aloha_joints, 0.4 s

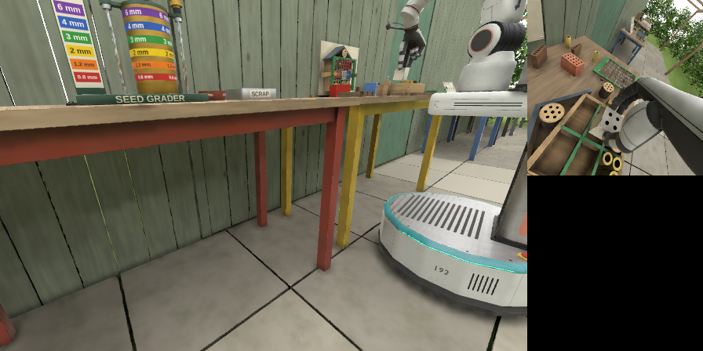R joints 34 3 109 -55 59 67, 471 -388 966, 9 -1 -100, -7 -100 0, 52, tips 22 29 177, 34 103 178, 9 103 178, -15 61 80, -31 60 72. Torso joints 399. Base. Camera -35 1263 807, 69 -64 -33, -68 -73 -2
[0.591, 0.049, 1.904, -0.954, 1.034, 1.163, 0.38, 0.022, 0.029, 0.177, 0.034, 0.103, 0.178, 0.009, 0.103, 0.178, -0.015, 0.061, 0.080, -0.031, 0.060, 0.072, 0.399, 0.000, 0.000, 0.000]

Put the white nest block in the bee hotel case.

[0.591, 0.054, 1.920, -0.959, 1.014, 1.187, 0.28, 0.024, 0.060, 0.169, 0.033, 0.089, 0.175, 0.009, 0.088, 0.174, -0.015, 0.062, 0.079, -0.031, 0.060, 0.072, 0.399, 0.000, 0.000, 0.000]
